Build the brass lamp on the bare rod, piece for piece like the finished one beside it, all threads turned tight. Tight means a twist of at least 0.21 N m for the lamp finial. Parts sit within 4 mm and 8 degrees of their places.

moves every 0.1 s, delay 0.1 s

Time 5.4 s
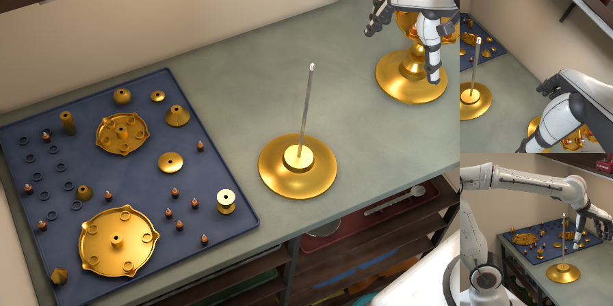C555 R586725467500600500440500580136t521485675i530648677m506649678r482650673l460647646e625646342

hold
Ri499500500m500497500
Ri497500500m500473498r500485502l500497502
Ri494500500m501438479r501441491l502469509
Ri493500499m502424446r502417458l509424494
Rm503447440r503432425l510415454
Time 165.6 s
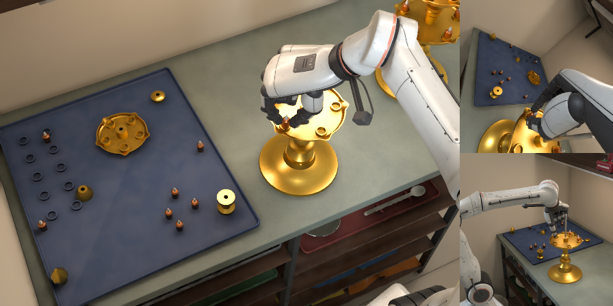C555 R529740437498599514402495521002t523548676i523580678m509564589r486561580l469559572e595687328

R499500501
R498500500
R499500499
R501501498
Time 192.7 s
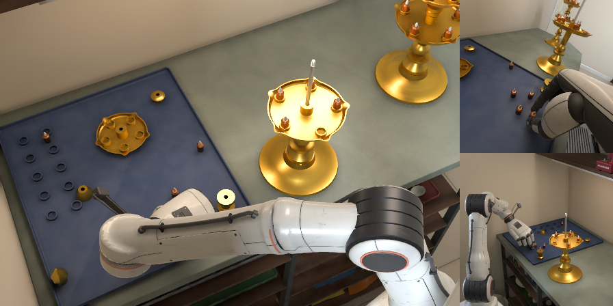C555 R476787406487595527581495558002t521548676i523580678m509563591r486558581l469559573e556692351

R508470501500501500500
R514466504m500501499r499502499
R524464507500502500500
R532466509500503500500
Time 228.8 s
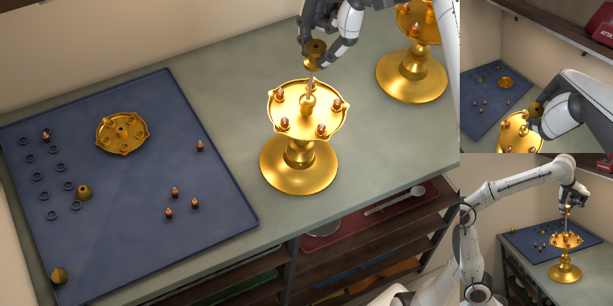C555 R541709448476595482433497574005t522549676i522586678m510564589r486561580l469560572e590685342

R501539500
R501540500
R501537500
R501529500
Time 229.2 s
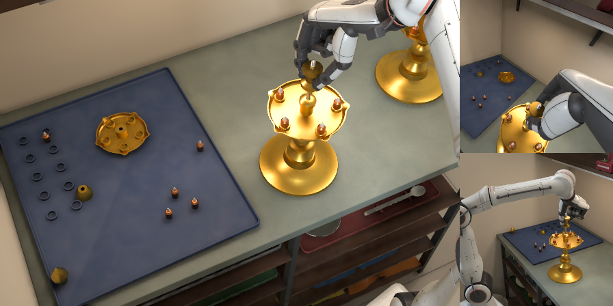C555 R540728448477595481433498574005t523549676i522585678m510564589r486561580l469560573e590686337

R501519500
R502510500
Rt499512496r499501499
hold
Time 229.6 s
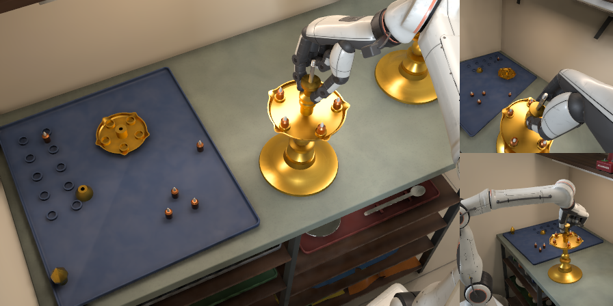C555 R541732448476595482433498574005t523549676i522585678m510564589r486561580l469560572e590686336

hold
Rt500506498i501493498
Rt501500500i500499500r501500500
Rt500499500i500501500
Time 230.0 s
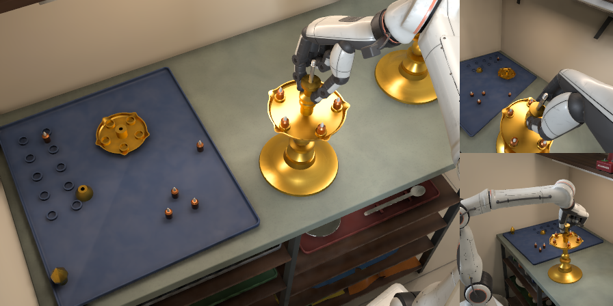C555 R541732448477596482433498574006t523548676i522586678m510564589r486561579l469560572e590686336

Rt500499500i500502500
Rt500498500i500502500
Rt500498500i500502500r499500500
Rt499492500i499507500m500498504r500497504l501497503
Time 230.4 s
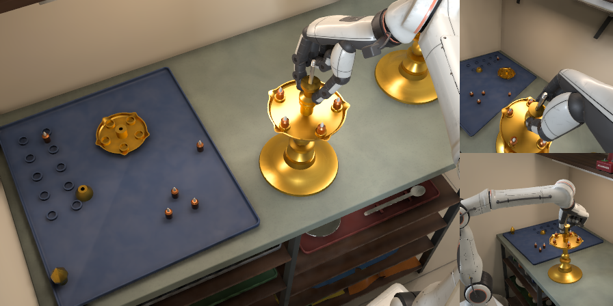C555 R541732448477596482433498574010t523545676i522589678m510564589r486561580l469560572e590686336

Rm500496506r500496505l500498504
Rt499494501m499499510r500498508l501497508
Ri500502500m499500506r500499506
R502494501t499498501i500501500m500500504l500499503
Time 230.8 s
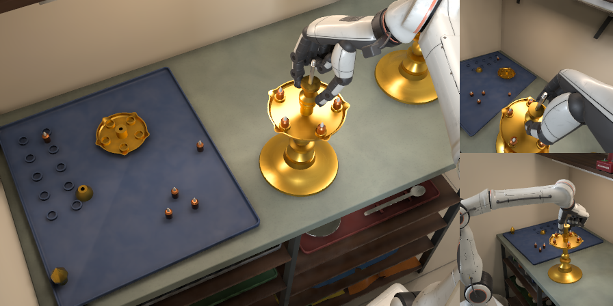C555 R541731448477595482433498574020t522537677i521597678m509561599r486557589l470556581e590686336

R505484504m500500503r500500503l500500503
R508475507t500499500m500500503r500500503
R508469507m500500503
R503471503m500500503r499500503l501500502
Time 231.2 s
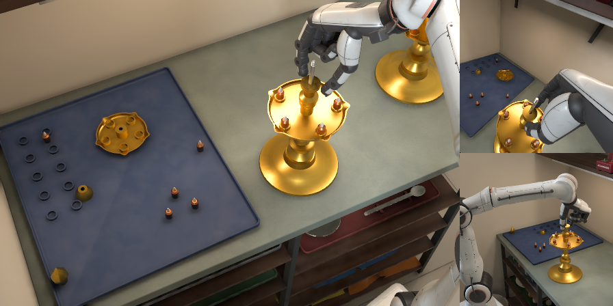C555 R544722451477595482433498574021t521536677i521597678m509561602r486557592l469556583e590685340

R495479497500501500500m500500503
R485490492m500501503
R477500489500502500500
R469510492500503500500
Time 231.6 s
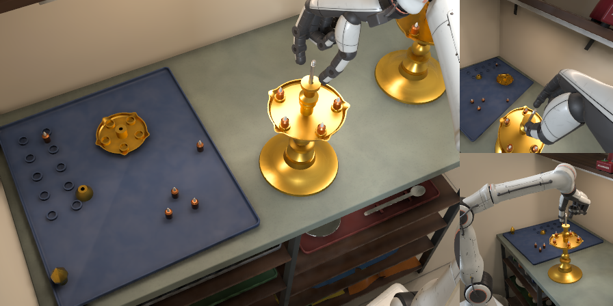C555 R538717448477596482434498575021t521536677i521597678m509561605r486557594l470556585e590685339

R460517497500503500500m499501501
R455522504500504501500
R453525509501504501500
R454527511501504501500
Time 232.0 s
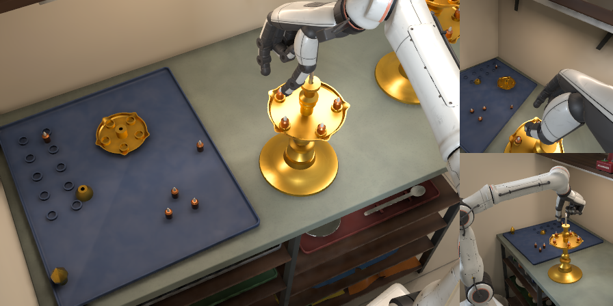C555 R519726449476596483438499579022t521536677i522597678m509562606r486557594l470556585e591685341

R455527513501504501500
R456527514501505501500
R456527515501505502500
R456527514501504502500
